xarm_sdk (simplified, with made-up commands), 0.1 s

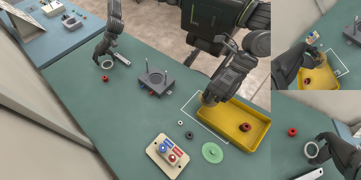R 560 -311 39, 0 0 -100, 82 -57 0, 81, tips 15 -1 124, 24 94 125, 7 95 125, -10 40 66, -21 39 60. L 448 247 115, 0 0 -100, -100 8 0, 8, tips 15 -33 125, 24 -57 126, 6 -55 126, -10 -42 57, -22 -42 51. Base. Camera 795 287 606, -31 -47 -83, -71 69 -13
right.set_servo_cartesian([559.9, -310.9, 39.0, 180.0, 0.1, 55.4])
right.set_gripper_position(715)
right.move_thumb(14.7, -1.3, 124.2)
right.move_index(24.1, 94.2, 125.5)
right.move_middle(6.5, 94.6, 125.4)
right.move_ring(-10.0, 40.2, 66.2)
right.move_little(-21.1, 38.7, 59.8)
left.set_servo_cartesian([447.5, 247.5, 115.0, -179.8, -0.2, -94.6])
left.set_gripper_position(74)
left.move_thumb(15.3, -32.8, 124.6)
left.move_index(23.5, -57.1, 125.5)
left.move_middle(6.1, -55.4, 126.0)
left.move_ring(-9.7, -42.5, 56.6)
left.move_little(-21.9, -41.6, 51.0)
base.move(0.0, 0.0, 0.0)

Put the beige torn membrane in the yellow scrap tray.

right.set_servo_cartesian([559.7, -310.6, 39.1, 180.0, 0.1, 55.4])
right.move_thumb(14.7, -1.1, 124.2)
right.move_index(24.0, 94.4, 125.5)
right.move_middle(6.5, 94.1, 125.4)
right.move_little(-20.9, 38.6, 59.9)
left.set_servo_cartesian([443.4, 292.7, 89.9, -180.0, 0.2, -92.1])
left.set_gripper_position(0)
left.move_thumb(14.5, -41.7, 121.7)
left.move_index(22.7, -53.2, 124.3)
left.move_middle(5.6, -49.8, 123.2)
left.move_ring(-9.8, -42.6, 56.4)
left.move_little(-21.3, -40.8, 51.7)
base.move(-0.1, 0.0, 0.0)
